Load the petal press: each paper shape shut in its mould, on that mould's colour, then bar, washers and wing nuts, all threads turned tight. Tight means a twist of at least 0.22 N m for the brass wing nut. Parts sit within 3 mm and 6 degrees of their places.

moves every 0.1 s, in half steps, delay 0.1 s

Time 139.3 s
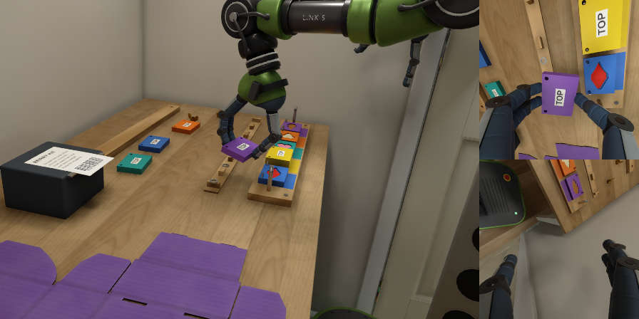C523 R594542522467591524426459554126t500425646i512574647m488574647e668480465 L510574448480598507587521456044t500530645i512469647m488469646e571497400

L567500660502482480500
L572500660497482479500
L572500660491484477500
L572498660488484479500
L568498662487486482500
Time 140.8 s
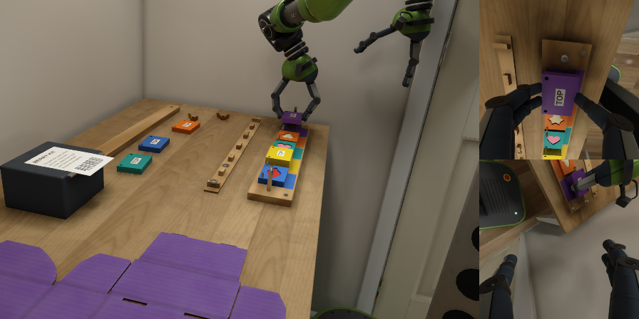C523 R595542522467591524426459554126t500425646i512574647m488574647e668480465 L541579517499600493598500478044t500530645i512469647m488469646e548489449

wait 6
L501498497
hold
hold
L501498497
L502500496501500502500
L504502495500500504500t500485497m500515497
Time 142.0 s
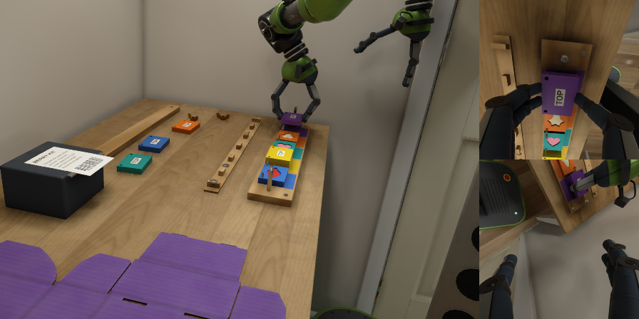C523 R594542523467591524426459554126t500425646i512574647m488574647e668480465 L541579517499600493598500478044t500530645i512469647m488469646e548490448

hold
L502502496500500504500
L501504497
L501508497
L501510497
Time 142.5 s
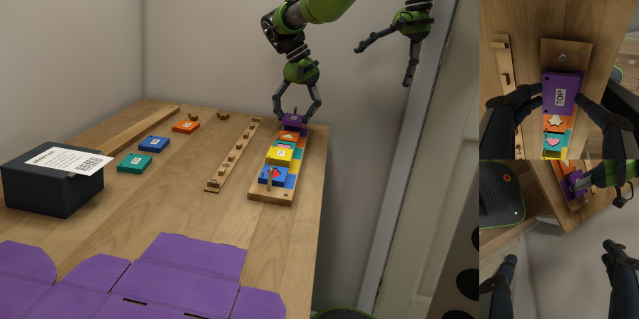C523 R595542523467591524426459554126t500425646i512574647m488574647e668480465 L542580516496600493598502478044t500531645i512469647m488469647e548490448

L502512499
L501512497
L501512497
hold
hold
